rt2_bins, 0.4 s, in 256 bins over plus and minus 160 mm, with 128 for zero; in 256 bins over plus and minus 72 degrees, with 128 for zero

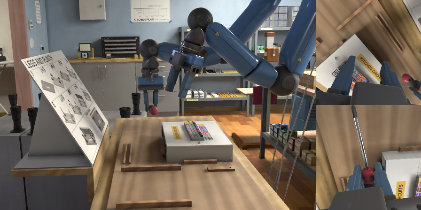R 615 -42 124, -1 0 -100, -99 -10 1, 24. L 544 214 232, 33 0 -95, 61 -76 21, 48. Base. Camera 652 1297 414, -5 -98 -20, -100 5 -1

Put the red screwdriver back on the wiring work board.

0 128 128 121 128 128 128 255 128 128 128 128 128 128 124 128 128 128
